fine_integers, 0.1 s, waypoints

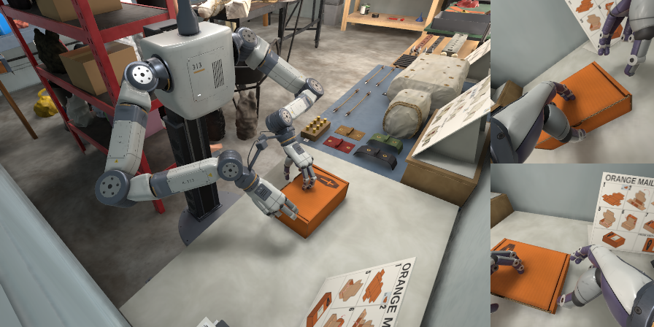R 553 -94 902, 0 50 -87, 100 -6 -4, 80, tips 15 -1 124, 24 94 125, 6 95 125, -10 41 66, -21 39 59. L 504 44 869, 11 -14 -98, -99 0 -11, 68, tips 15 -5 124, 24 -84 125, 7 -92 124, -9 -40 63, -21 -39 57. Base. Camera 901 -546 1555, -57 51 -65, 70 72 -5
55264,-9436,90181,-19896,-18454,-4921,8036,1523,-121,12423,2388,9379,12493,636,9450,12516,-972,4052,6556,-2144,3927,5925,50431,4354,86859,21912,-22029,2726,6814,1451,-501,12439,2351,-8433,12540,700,-9196,12434,-944,-4018,6342,-2125,-3943,5692,0,0,0

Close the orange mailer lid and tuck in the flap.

55320,-9880,91281,-19898,-18445,-4906,5868,1523,1179,12423,2388,7979,12493,636,8250,12516,-977,4054,6480,-2121,3930,5932,50337,4438,88355,21836,-21910,2447,5729,1451,-1001,12439,2351,-7933,12540,604,-8514,12535,-1044,-4018,6642,-2125,-3943,5992,0,1,5
